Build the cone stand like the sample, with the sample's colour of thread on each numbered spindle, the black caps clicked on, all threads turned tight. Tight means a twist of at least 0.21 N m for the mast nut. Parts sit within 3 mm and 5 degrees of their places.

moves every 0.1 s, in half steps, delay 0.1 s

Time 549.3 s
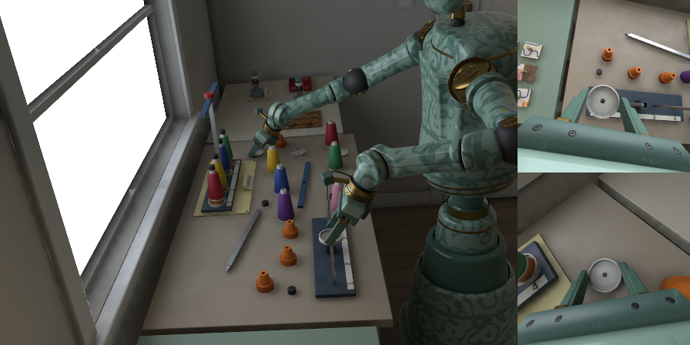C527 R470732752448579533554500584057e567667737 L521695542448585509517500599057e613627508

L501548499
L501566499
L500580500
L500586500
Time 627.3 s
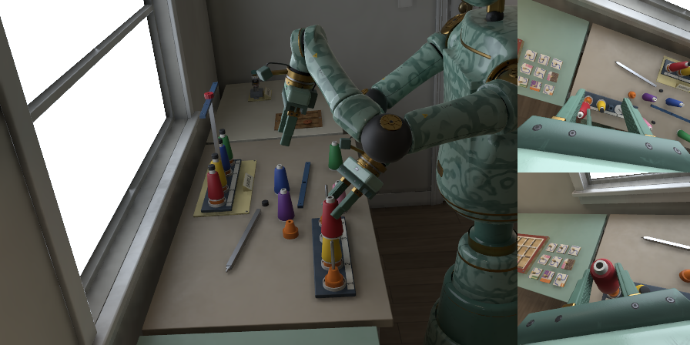C527 R522678541428565474467500594040e561647627 L500634554466594499497500600066e547613496

R500520500
R500522500
R503524500
R501538501
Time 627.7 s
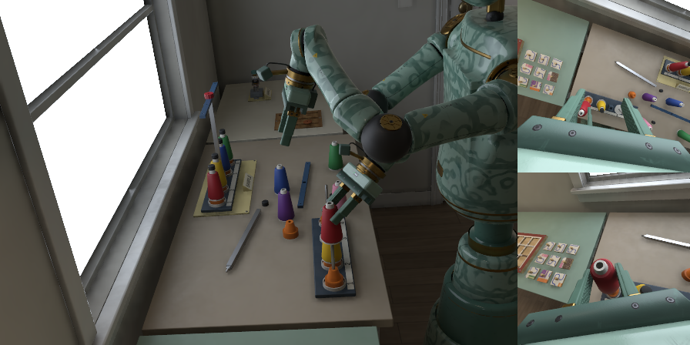C527 R521682541428565474467500594040e561648627 L500634554466594499497500600066e547613496

R501556501
R500574500
R501584499
R501580501
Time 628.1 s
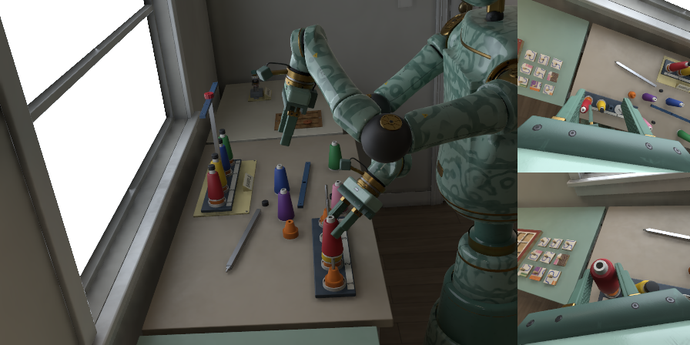C527 R521693541428565475467500594040e564652627 L500634554466594499497500600066e547613496

R501568501
R501550501
R503534500
R503516500
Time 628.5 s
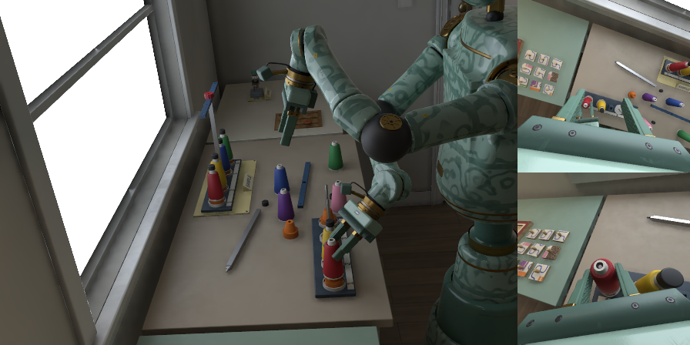C527 R521708541428565475467500594040e567656625 L500634554466594499497500600066e547613496

hold
hold
R500500500500500500513
hold
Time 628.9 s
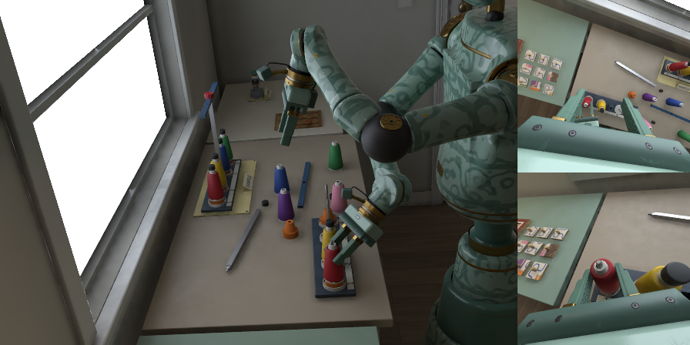C527 R521710541428564475467500594040e568657624 L500634554466594499497500600066e547613496

hold
hold
R501482501
R501452501
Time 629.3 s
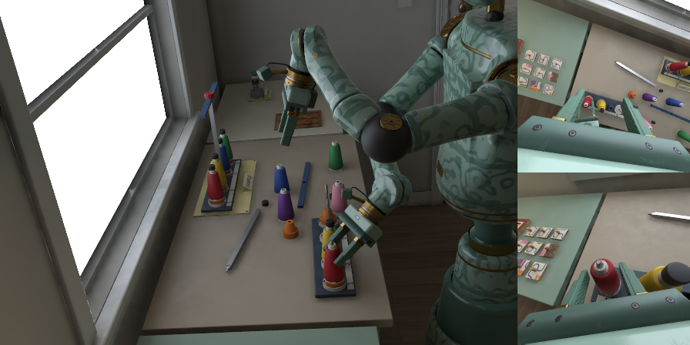C527 R521710541428565475467500594053e568657624 L500634554466594499497500600066e547613496

R500418500
R500390500
R497388521498504496500
R488410559497512489500
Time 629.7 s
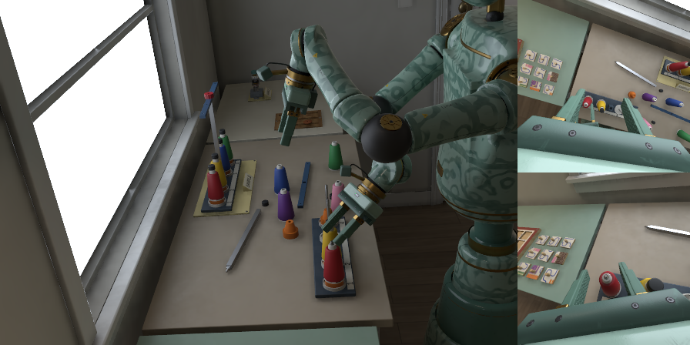C527 R521692541428565474467501594053e564653627 L500634554466594499497500600066e547613496

R478442593495520485514e483488570
R472476618495526482500
R472496630495530479500
R472506633493532478500
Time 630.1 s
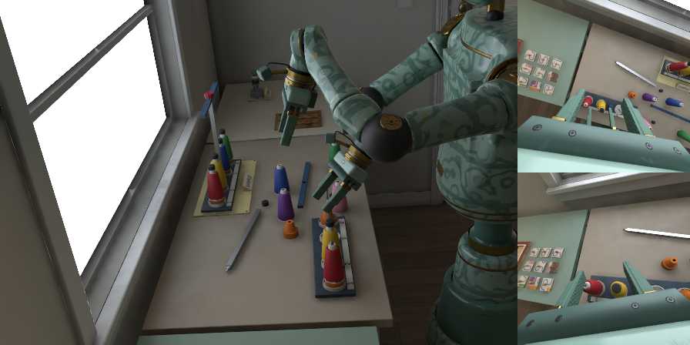C527 R517682561433572482481507598067e561650640 L500634554466594499497500600066e547613496

R472506633495534479500 L502512510501504501500
R472504633496534480500 L500538527501512501500
R472504633496534480500 L500568548501524501500e499578531
R472504633496532480500 L498592565503532503500e504606547
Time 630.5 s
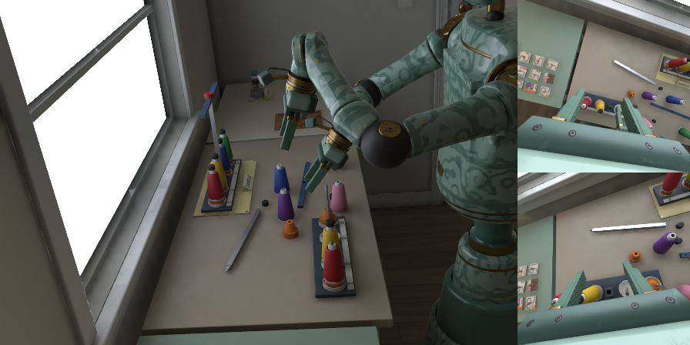C527 R511682588441580493505512599067e563651658 L499639557465594502503499600066e547617497

R472504633496532480500 L500604572504534504500e515614552
R473502635499534483500 L500608575503536505500
R475502633501536484500 L501608576505538507500
R474502630501536484500 L500610575505538507500
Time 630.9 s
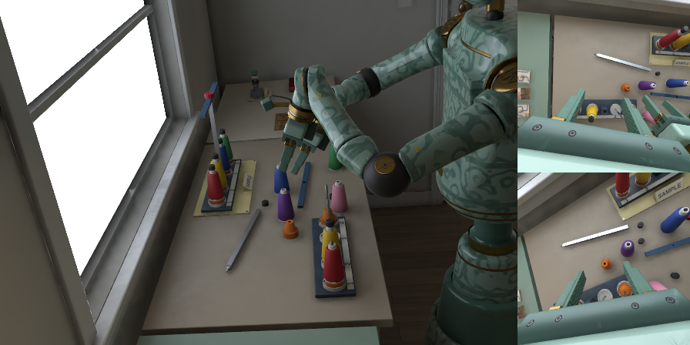C527 R506683616451587504529512595067e567648674 L499660572465593513528497596066e550639507

R473500632501536484500 L500610575503536508500
R473502632502536486500 L498608577505534510500
R474512630502536486500 L498608577505536510500
R475524623502534489500 L498606574505536512500
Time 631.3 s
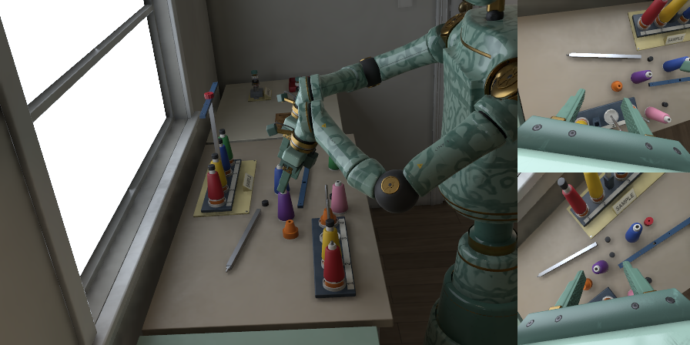C527 R500684643464592515554508584067e570643685 L499683588465590525551496586066e556654516

R477540619504532490500 L500606572506536514500
R479552610505530491500 L499604569506536514500
R483556587505524494500 L500592554503528511500
R491556551503512497500 L500572530502516507500
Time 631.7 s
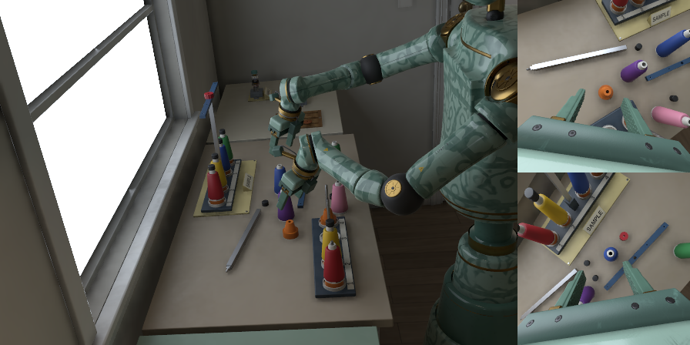C527 R495693667476594524572501570067e572642689 L499705603466587536571499570066e561660524

R498542520 L501544511
R500518503501500501500 L500520503
hold
hold
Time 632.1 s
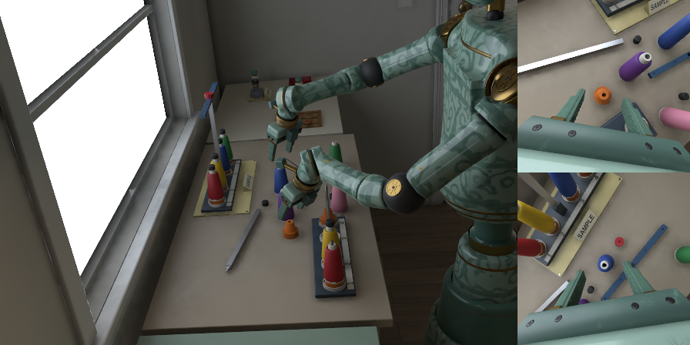C527 R494700672477594525574500567067e573644688 L499713606465586538574500567066e563662528

hold
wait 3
R500498497
hold
hold
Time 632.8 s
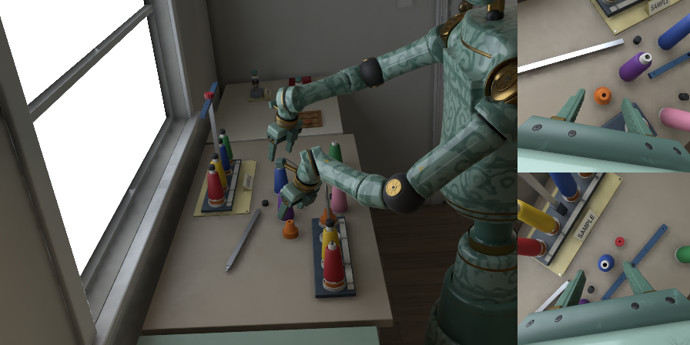C527 R494700672477594525574500567067e573644687 L499713606465586538574500567066e563662528

hold
R495526506 L495522512
R489554512 L488544522500498500500
R492570512 L491558519
R497568506 L498560509
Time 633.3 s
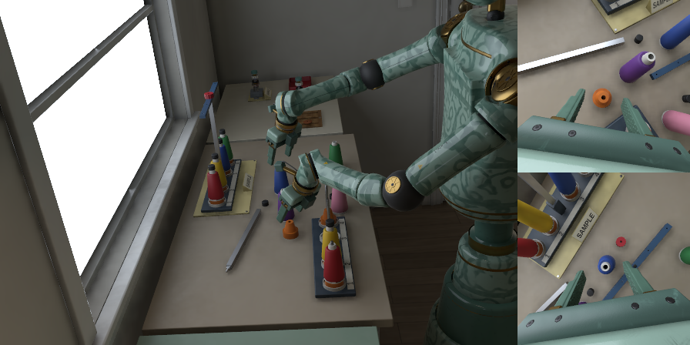C527 R493705673477594525574500567067e572646685 L497718608465586538574500567066e563662532

R501560499 L500554500
R501548499 L501542499
R500528500 L501526499
hold
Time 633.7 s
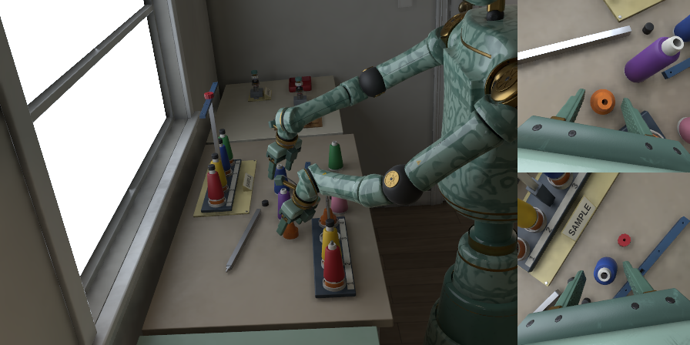C527 R493718673477594525574500567067e572650681 L497729609465586538574500568066e564662538

R501500499
R501498499500500500468 L501498499500500500473
hold
R500498500
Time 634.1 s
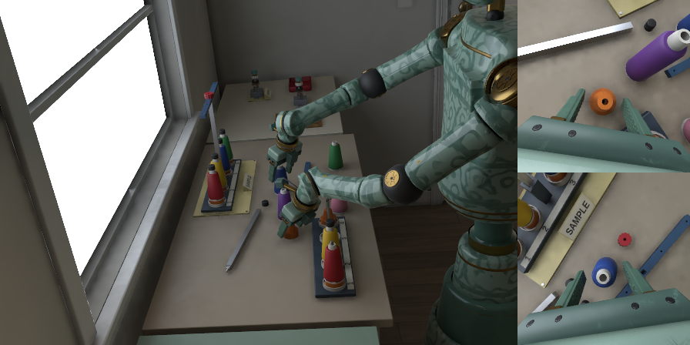C527 R493720673477594525574500567053e572650681 L497730609465586538574500568066e565662538

hold
hold
L500498500500500500496
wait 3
L501468499
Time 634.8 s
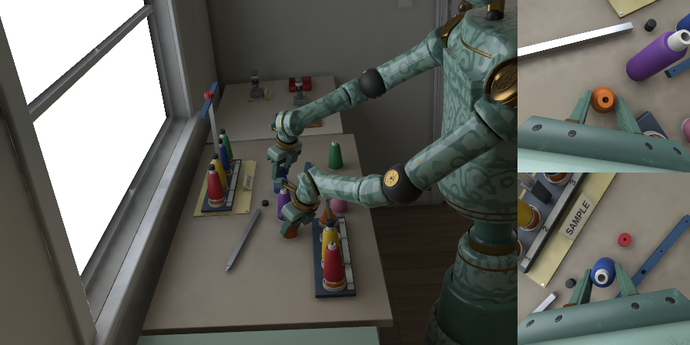C527 R493720673477594525574500567039e572650681 L497730609465586538574500568042e565662538

L504434498
L512404492
L521386486e493502448
L530376479
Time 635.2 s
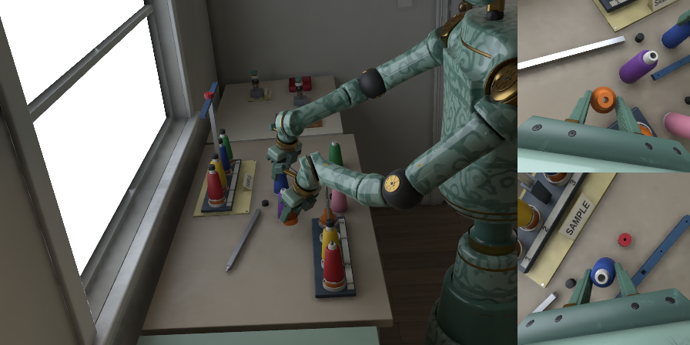C527 R493720673477594525574500567039e572650681 L498716608465586538574500568042e563662532

L537376477
L540380474
L547388469
L570424452
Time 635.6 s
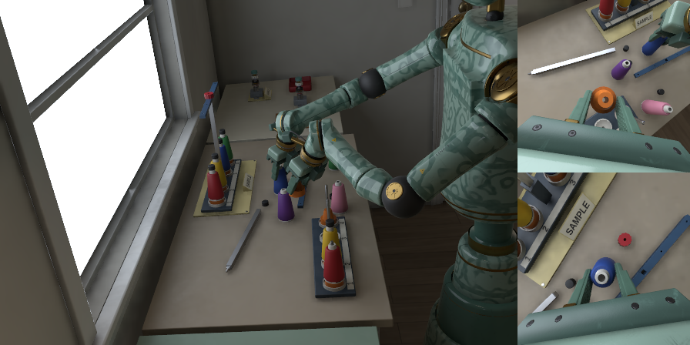C527 R493720673477594525574500567039e572650681 L506690603465585538574500568042e561661522

L592468437500502500500e527518425
L600504431e545532420
L597522434500502497500e551530422
L574530451e545522441
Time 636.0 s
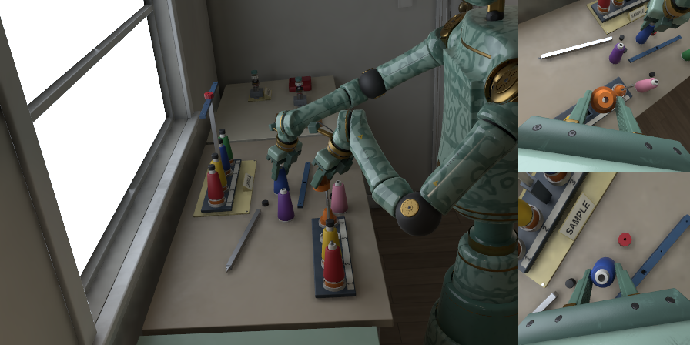C527 R493720673477594525574500567039e572650681 L524685590464585539574501567042e566663507

L547528469e535516461
L525520485
hold
hold
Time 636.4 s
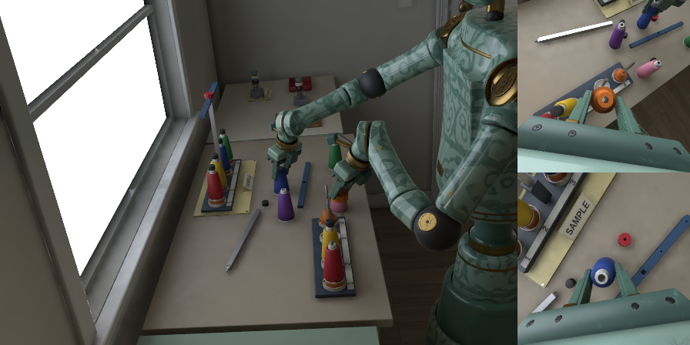C527 R493720673477594525574500567039e572651681 L532689584465586539574500567042e573667498

hold
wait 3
L484500521
L468502539499500501500
L461502546
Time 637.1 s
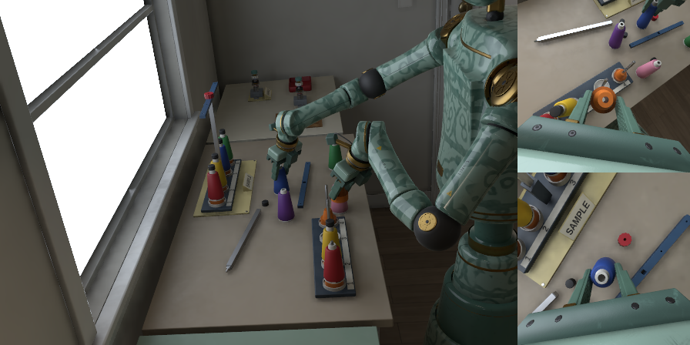C527 R493720673477594525574500567039e572651681 L531690585466586539574500567042e572667499

L468502539499500501500
L483508522
L495516506
L501520499
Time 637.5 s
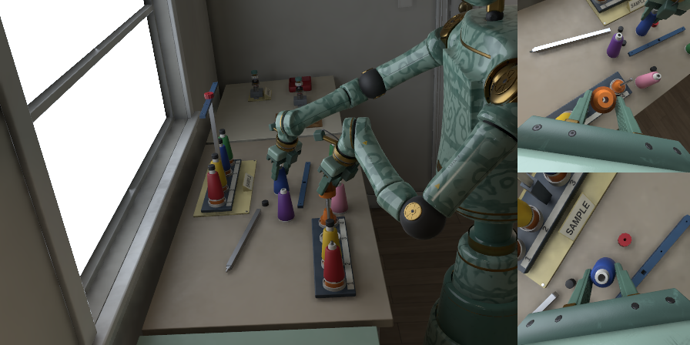C527 R493720673477594525574500567039e572651681 L525691593465586537574501567042e568666508

L501524499
L501534499
L501548499e521518500
L501564499e526522501
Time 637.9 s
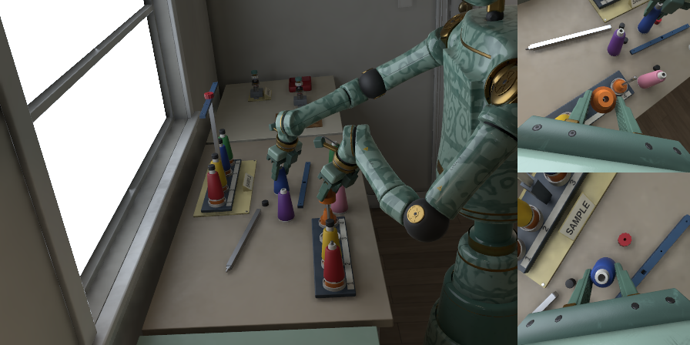C527 R493720673477594525574500567039e572651681 L525696593465586538574501567042e570668507

L501578501e527522503
L500584500e526520501
L501582499
L501568499
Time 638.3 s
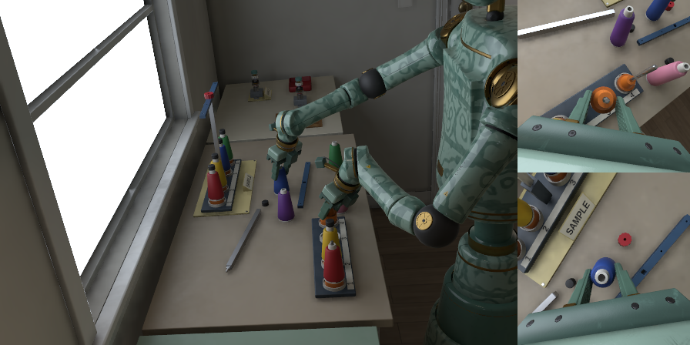C527 R493720673477594525574500567039e572651681 L525712593465586538574501567042e575672508

L503552500
L503538500
L501528499
L500514500
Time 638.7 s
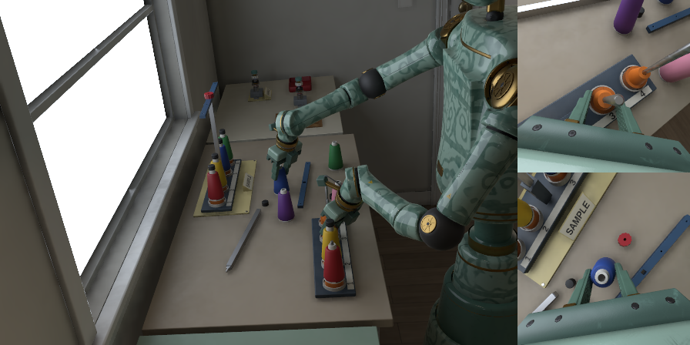C527 R493720673477594525574500567039e572651681 L525724593465586538574501567042e578674508

hold
hold
hold
L501498499500500500512
hold
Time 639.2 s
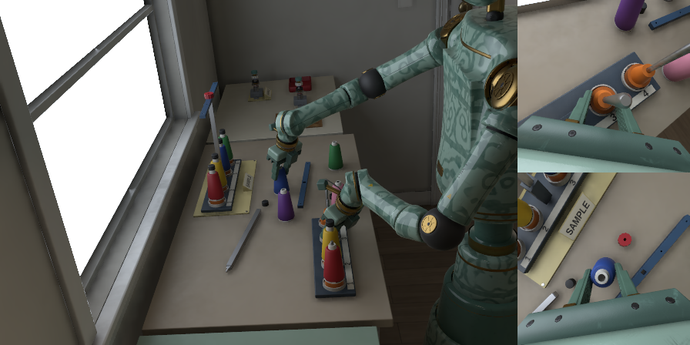C527 R493720673477594525574500567039e572651681 L525726593465586538574501567042e579675509

hold
L500500500
R501482499 L501486499
R503450497 L503458497
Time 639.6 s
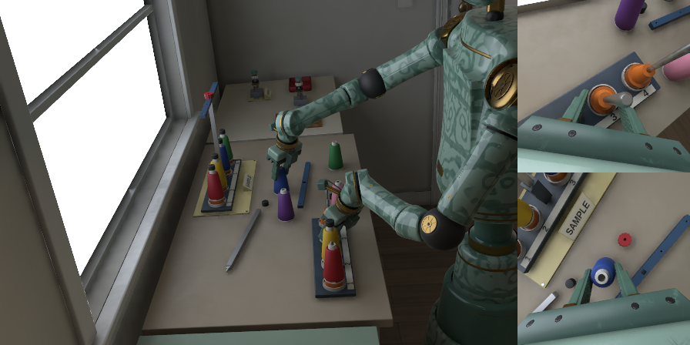C527 R493720673477594525574500567039e572651681 L525726593465586538574501567054e579674508

R508416485500496500500 L520434483499496499500
R515396465499488499500 L548428462497492495500e516500464
R521384446499480499500 L569428444495486493490
R528382436498476496500 L577430435495484493500
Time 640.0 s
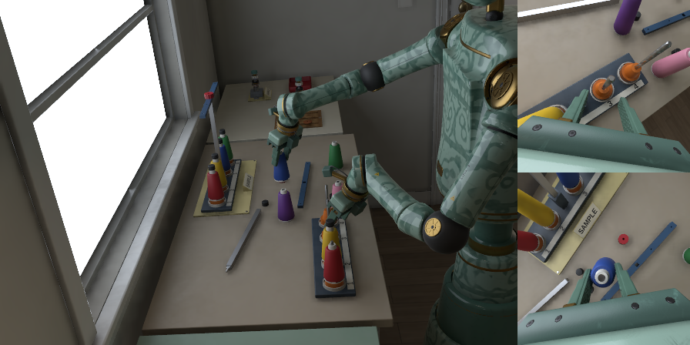C527 R494702668476594523570500571039e573646686 L531713588466587535572500570052e579674504

R531390426498472496500 L572442422495482493500
R534404415498470496500 L559460405495482490500
R540430399498464496500 L544476389495480490500
R546462383498458496500 L532488381492478490500e542468411
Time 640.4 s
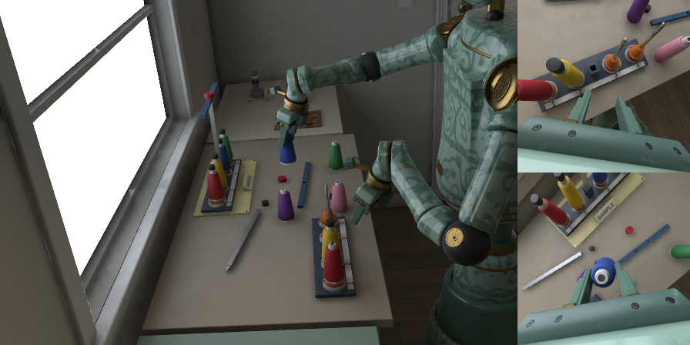C527 R501681653473595517554500584039e571640689 L544702571466589529562499578044e585672490

R550484373498452496500 L516490377492476490500e541456413
R553496370499452499500 L495482380494476492500e529442413
R551500371499452501500 L475474384495478493500e517432421
R553502370499452501500 L463470392495482493500e512432433
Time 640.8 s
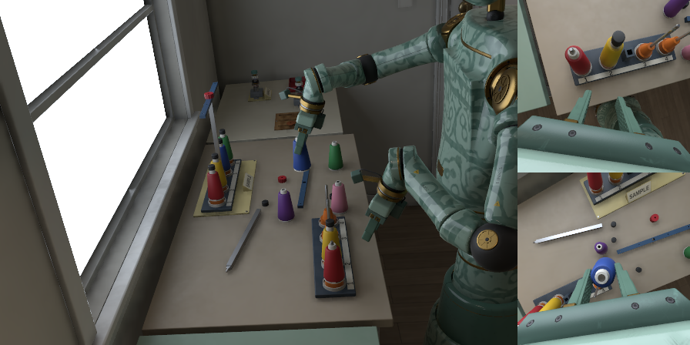C527 R511677627470595507523500597039e567639683 L545699546467592520549499587044e593663472

R551500374499452501500 L463472410494486495500
R550502378500454503500 L472478435496490496500
R544504394499460504500 L484486461499494499500
R532502419499470504500 L492494482500496500500
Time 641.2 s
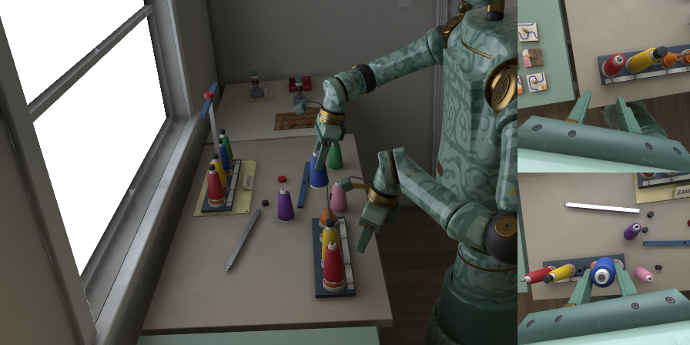C527 R521678601467594497490500599039e562643671 L539694529469594514540500591044e595651461

R520500451500482503500
hold
R503500497
hold
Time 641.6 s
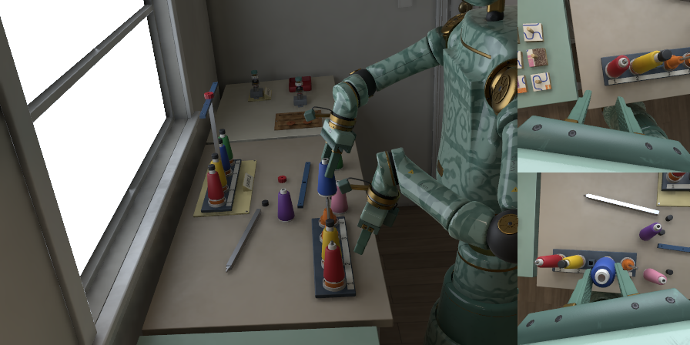C527 R525678592466594493479500598039e560644664 L538694528468594514539500592044e595649460

hold
hold
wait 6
R500502500499500499500
R500508500497500500500
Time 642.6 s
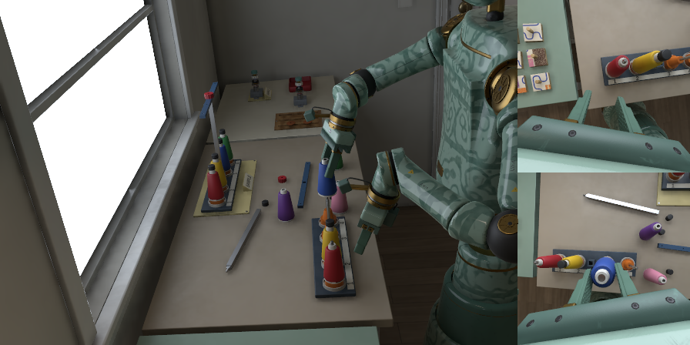C527 R525678592466594493479500598039e560644664 L538694528468594514539500592044e595649460

R500514500
R500518500
R500520500
R500524500
